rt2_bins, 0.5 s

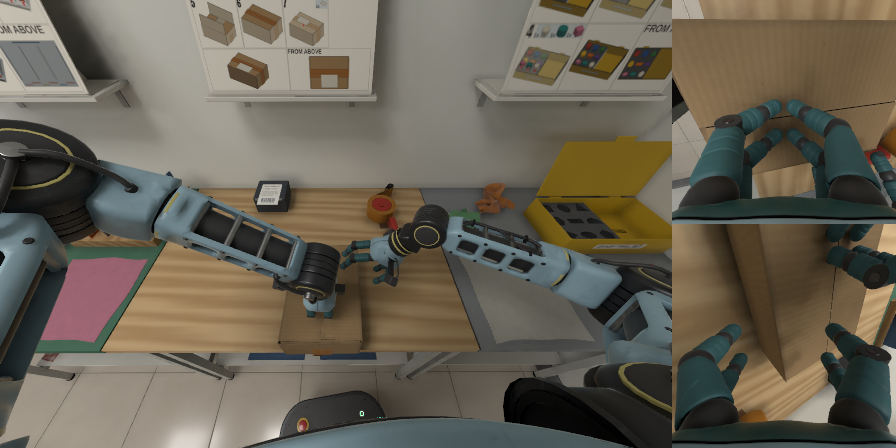R 420 -125 124, 17 50 -85, 25 81 53, 87, tips 19 -52 131, 19 51 131, -19 52 131, -19 -52 131. L 350 -14 121, 20 -2 -98, 95 -22 20, 4, tips 19 10 132, 19 -10 131, -19 -9 131, -19 11 131. Base. Head -9 49. Camera 128 -13 644, 65 -10 -75, -15 -99 0

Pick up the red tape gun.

0 141 109 142 110 125 136 113 128 139 128 128 118 128 128 118 128 128 139 128 128 128 128 128 128 128 227 128 128 128 128 128 127 128 126 128 128 128 128 128 128 128 128 128
